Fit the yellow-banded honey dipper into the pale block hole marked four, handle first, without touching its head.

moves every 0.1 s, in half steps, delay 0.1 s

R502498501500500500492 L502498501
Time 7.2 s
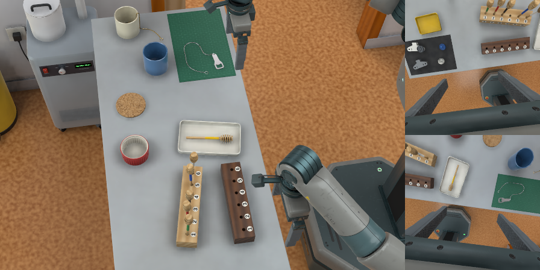C558 R528843536500600500483500599128e565804608 L556845403500600500483500599128e619811358

R501504498498504499500e500500500
R498512491496512501492e502490501
R495526480490526499500e506486508
R492540469484542500493e508486510
R488552460476562498500e506508516
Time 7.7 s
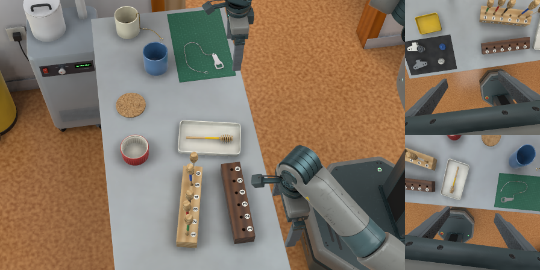C558 R527846534500600497492503600105e565803609 L555845403500600500483500599128e619811358

R483562452469578498492
R480564449465592499500
R478564449461600498493
R478560451459604498500
R477556453459604498492
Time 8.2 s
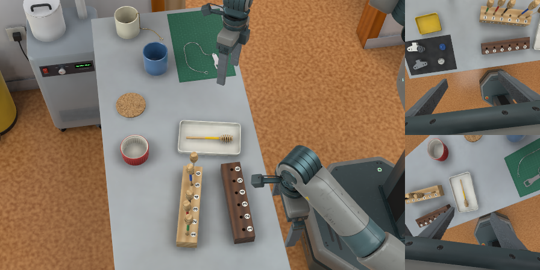C558 R523859524493597477549523584090e567808613 L555845403500600500483500599128e619811358

R477554455459604500500
R478552457459604500493e510546523
R477550461459604500500
R478548465459602498500
R479548468459600498492
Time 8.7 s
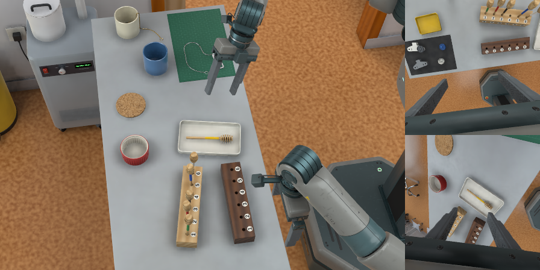C558 R518869516473589464589538527075e569818619 L555845403500600500483500599128e619811358

R479548470461600498500
R481550470461600500493
R480552472461602500500e477572446
R481556477459604500492
R481560479459606500500
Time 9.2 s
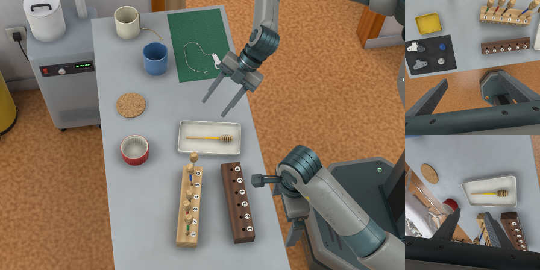C558 R513881509447580471578532446053e567831613 L555845403500600500483500599128e619811358

R482564481459606498492
R484570481461604498500
R488574484465596499493
R491574487469584500500e497582408
R494566492477564500492 L503498503
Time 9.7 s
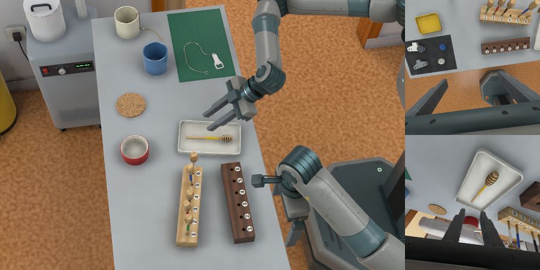C558 R509896505435576494520509402037e563850596 L555845403500600500483500599128e619811358

R497554495485542500500
R501538498492522500500
R500520500
hold
hold
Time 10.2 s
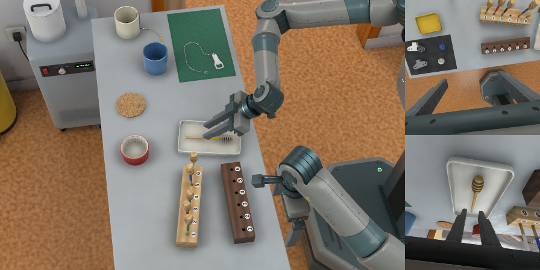C558 R509905504435576503495500400029e564860586 L556845403500600500483500599128e619811358

hold
hold
hold
R503498503
R503496503
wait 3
R499510502
R499522504
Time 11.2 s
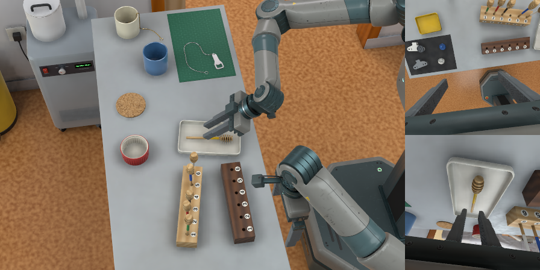C558 R509905504435576503495500400029e564860586 L556845403500600500483500599128e619811358

R497534503
R497536503499500502496
R499534502
R502528501499498502494
R502516501
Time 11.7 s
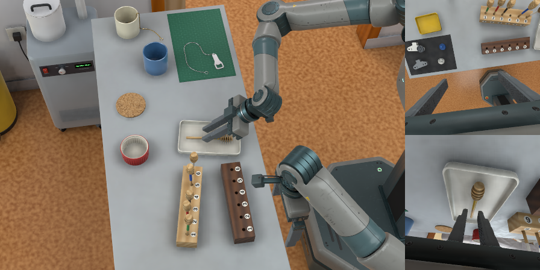C558 R508911504434575503495500400025e565863586 L556845403500600500483500599128e619811358

R502510501
R501504502500500500500
hold
hold
R501498502500500500495
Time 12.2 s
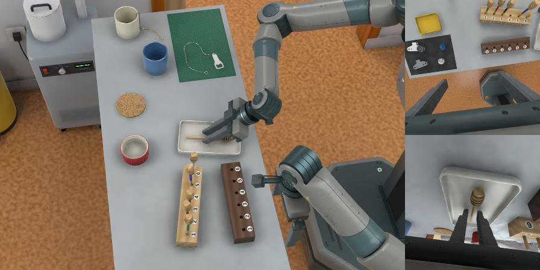C558 R508914504434575503496500400022e566864586 L556845403500600500483500599128e619811358

hold
hold
hold
R502498501500500500483
hold
hold
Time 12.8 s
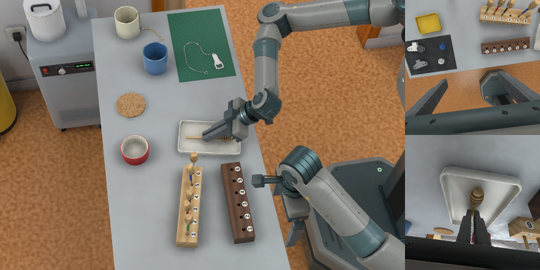C558 R508914504434575503496500400007e566864586 L556845403500600500483500599128e619811358

hold
hold
R501498502
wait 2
R504486501502498501500
R507472496508492500500
R512452485521478499500
R518440470533464498500
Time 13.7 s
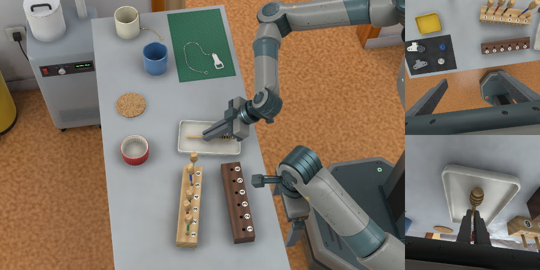C558 R508912504434575503499503400007e565863586 L556845403500600500483500599128e619811358

R524432448550446497500
R528432431563434496500
R531438419571424496500e459400409
R533444413576420495500
R531452413578418495500
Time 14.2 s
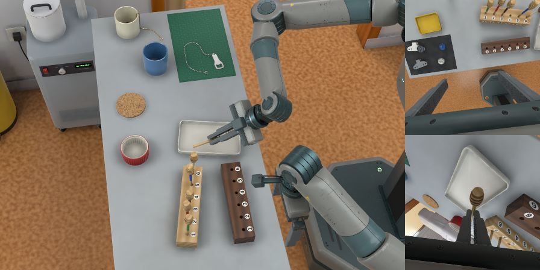C558 R513899491434575505539540417007e558849575 L556845403500600500483500599128e619811358

R528458414578418495500
R526466416578418495500
R523470419576418495500
R518476422576418495500
R515478425578418495500
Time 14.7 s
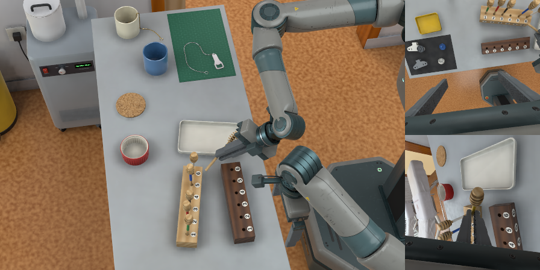C558 R518892473432573507572568483007e554829554 L556845403500600500483500599128e619811358

R510482430578416495500
R507484434578416495500
R499486440578416495500
R494488443578418495500
R484490448578418495500
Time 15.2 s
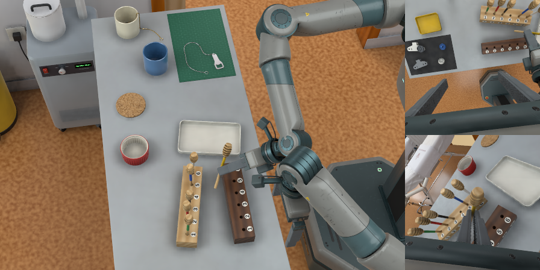C558 R519889458430571507560552561007e557815536 L556845403500600500483500599128e619811358

R475492452576418495500
R457494460574420494500
R441498466567428495500
R421500478546450497500
R415504486523472500500
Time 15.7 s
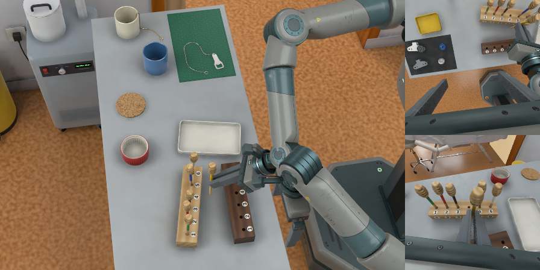C558 R511888449430571506514506599007e562806524 L556845403500600500483500599128e619811358

R422504496
R442504501
R468502504
hold
R499498504500500500500
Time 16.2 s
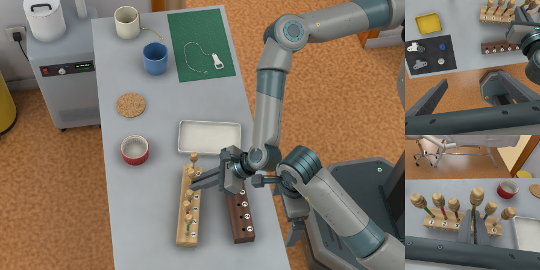C558 R498889448429571504506500600007e562809522 L555845403500600500483500599128e619811358

hold
R501498502
hold
hold
R501500502
R501502502499500502500
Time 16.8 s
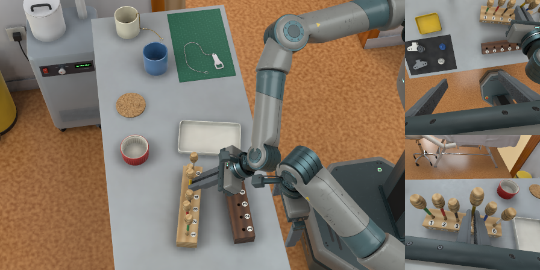C558 R498889448430571505507500600007e562809522 L556845403500600500483500599128e619811358

R501506502
R502508501
R502510501
R501508502
R503510503
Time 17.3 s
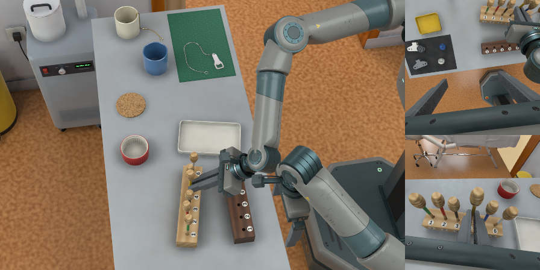C558 R497891447429570505507500600007e562811522 L556845403500600500483500599128e619811358

R503510503
R503510503
R501510502
R501512502
R501512502
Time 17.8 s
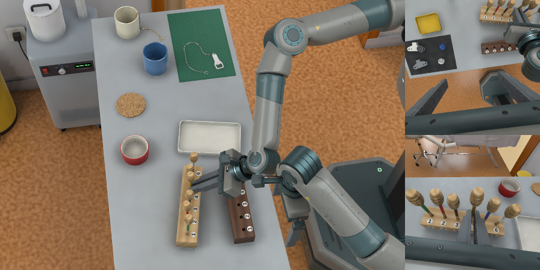C558 R498893447429570505507500600007e562812522 L556845403500600500483500599128e619811358

R501512502
R501512502
R501514502
R503514503
R503512503
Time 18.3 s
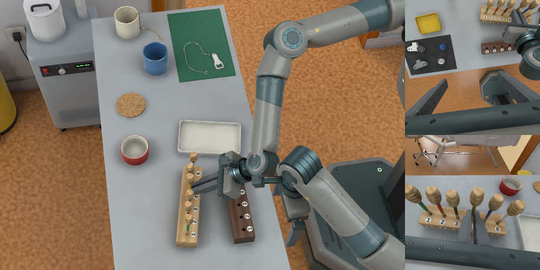C558 R497896447429570505507500600007e562814521 L556845403500600500483500599128e619811358

R501510502
R501508502
R501508502
hold
hold
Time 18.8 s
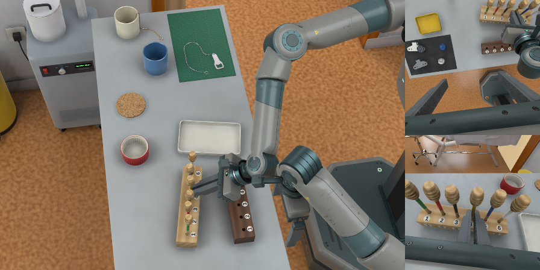C558 R497899447429570505507500600007e562816521 L556845403500600500483500599128e619811358

hold
R501500502500500500513
hold
hold
hold
